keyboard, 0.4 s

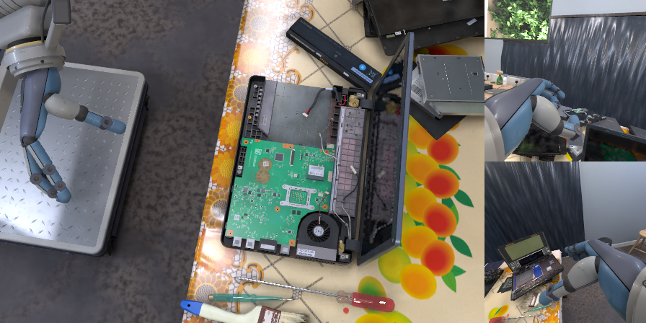R -191 574 210, 71 50 -49, -57 0 -82, 81, tips 13 -10 103, 18 89 104, 3 90 105, -11 90 102. L 10 548 568, 64 34 -69, -76 41 -50, 26, tips 13 -13 91, 13 -65 92, 5 -37 63, -8 -34 55. Camera 936, -2 94 34, 100 2 0

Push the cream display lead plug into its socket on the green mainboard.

L> d21 f72 s60 i11 e1 j3 x11 thumb 0 -1 -1 index 1 6 -1 middle 0 0 -1 ring 0 1 0
